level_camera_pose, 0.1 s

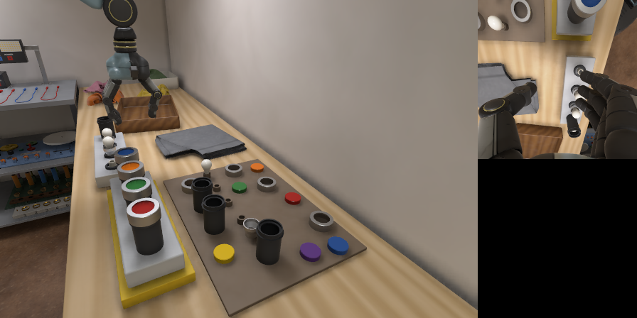R -316 261 795, -3 100 0, -90 -3 -44, 79, tips 0 -52 176, 30 50 178, 0 50 178, -30 50 178. Camera 1279, 1 46 89, 100 -2 0
R421565449497600500410497456079t500500500i500500500m500500500r500500500

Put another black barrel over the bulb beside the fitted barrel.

R433566436498600499410498456079t500499500
